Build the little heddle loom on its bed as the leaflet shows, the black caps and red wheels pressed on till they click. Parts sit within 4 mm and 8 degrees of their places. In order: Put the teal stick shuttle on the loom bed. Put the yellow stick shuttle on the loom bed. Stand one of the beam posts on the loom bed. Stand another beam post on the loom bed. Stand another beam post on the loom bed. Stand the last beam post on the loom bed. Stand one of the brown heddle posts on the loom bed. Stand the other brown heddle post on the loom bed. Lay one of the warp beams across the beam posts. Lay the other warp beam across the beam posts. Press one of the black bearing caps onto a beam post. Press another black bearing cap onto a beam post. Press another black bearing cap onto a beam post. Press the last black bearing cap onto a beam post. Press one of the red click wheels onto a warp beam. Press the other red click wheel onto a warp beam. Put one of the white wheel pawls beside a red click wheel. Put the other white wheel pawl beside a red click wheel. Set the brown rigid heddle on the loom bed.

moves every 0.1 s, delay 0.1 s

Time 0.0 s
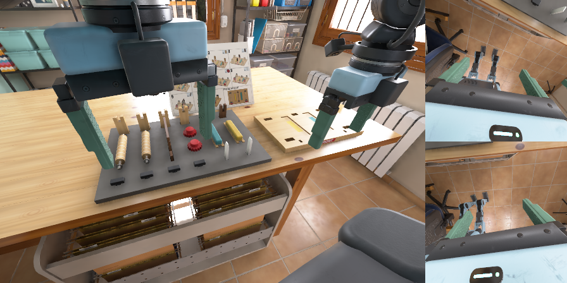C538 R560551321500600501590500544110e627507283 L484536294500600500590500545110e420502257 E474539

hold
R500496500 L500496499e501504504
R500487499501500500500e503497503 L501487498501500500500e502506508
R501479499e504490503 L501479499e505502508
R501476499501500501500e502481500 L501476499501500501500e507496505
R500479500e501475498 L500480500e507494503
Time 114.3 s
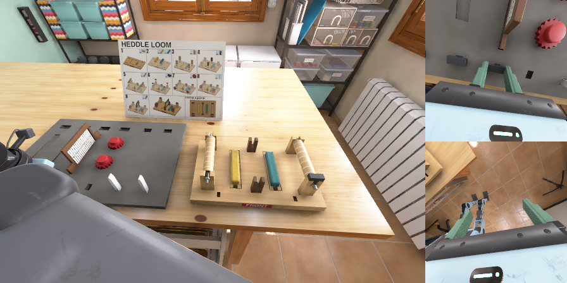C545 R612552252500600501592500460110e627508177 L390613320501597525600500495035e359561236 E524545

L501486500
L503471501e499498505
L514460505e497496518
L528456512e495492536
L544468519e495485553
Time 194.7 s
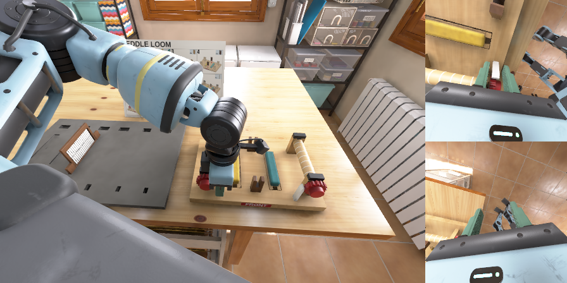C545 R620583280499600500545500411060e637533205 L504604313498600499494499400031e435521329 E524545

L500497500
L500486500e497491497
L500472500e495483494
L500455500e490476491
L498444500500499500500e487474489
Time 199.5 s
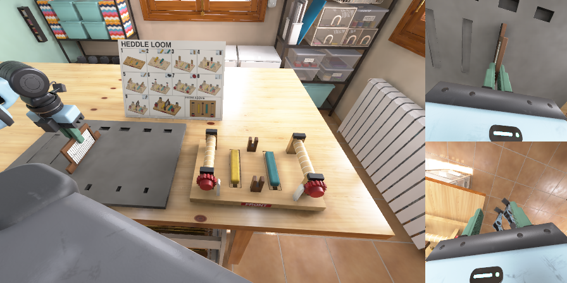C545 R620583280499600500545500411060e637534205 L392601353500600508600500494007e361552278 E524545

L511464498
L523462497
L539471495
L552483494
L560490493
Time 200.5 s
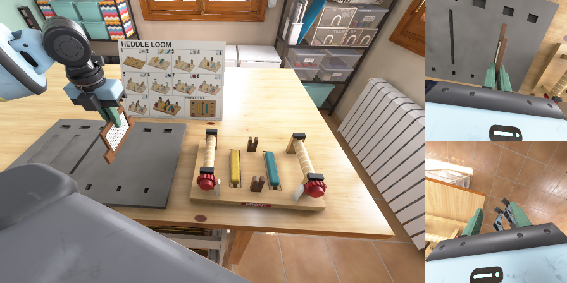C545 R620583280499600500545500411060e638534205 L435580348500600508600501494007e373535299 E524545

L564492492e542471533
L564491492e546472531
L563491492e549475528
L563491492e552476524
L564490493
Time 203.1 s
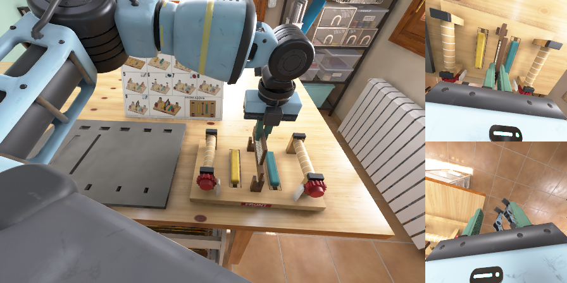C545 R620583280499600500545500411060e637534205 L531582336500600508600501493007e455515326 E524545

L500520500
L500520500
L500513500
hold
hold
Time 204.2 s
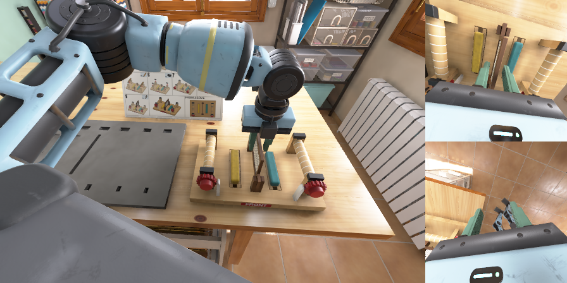C545 R620583280499600500545500411060e637534205 L531591336500600507600501493028e456520328 E524545

hold
L498492499
L496479499
L485469495500500499509e482482497
L466467489499500500500e465479497
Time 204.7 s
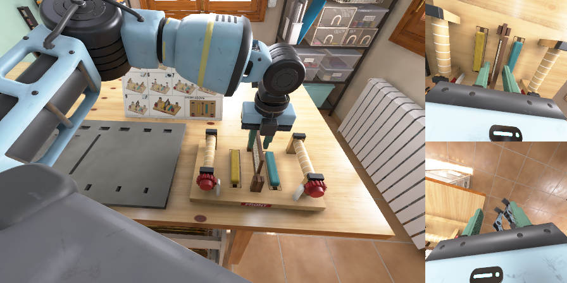C545 R620583280499600500545500411060e637534205 L530587336500600508600501493028e454518327 E524545

L449473485498500500514e450482497
L439485482497499500500e440491497
L435495481496500501510e437500496
Re500498500 L434495480496500501500e436502490
L435495480497500501509e437505485
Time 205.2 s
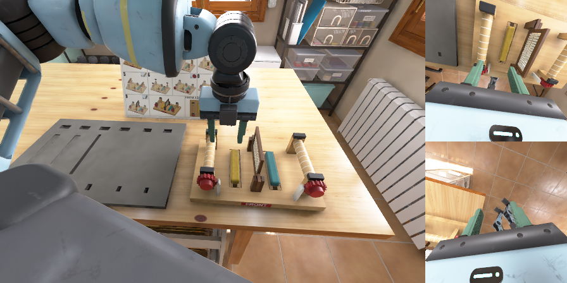C545 R620583280499600500545500411060e638534205 L504576328500600504600500493058e427512325 E524545

L437497481497500501500e439512482
L448499484497500501503e450512482
L463508488e465513487
L480508494
hold
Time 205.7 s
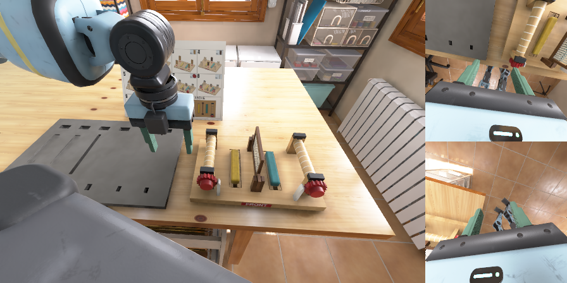C545 R620583280499600500545500411060e638533205 L475575319500600500600500493070e399516317 E524545

L499501500
hold
hold
hold
hold
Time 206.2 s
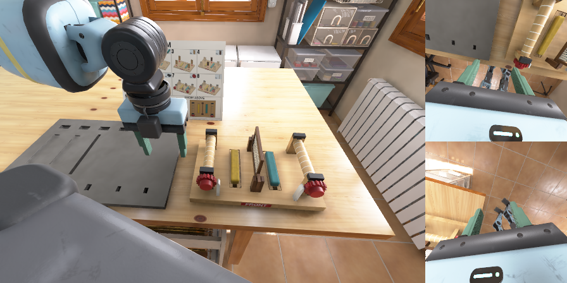C545 R620583280499600500545500411060e637533205 L473576318499600499600501493070e397517316 E524545

hold
hold
hold
hold
hold
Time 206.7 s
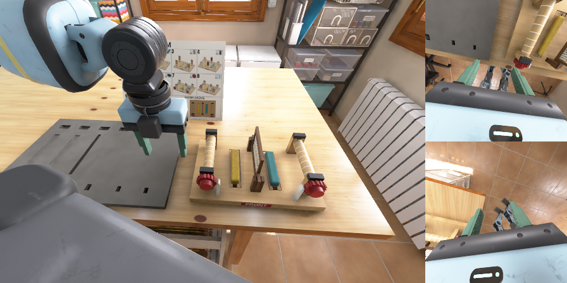C545 R620583280499600500545500411060e637533205 L473576318499600499600501493070e397517316 E524545

done
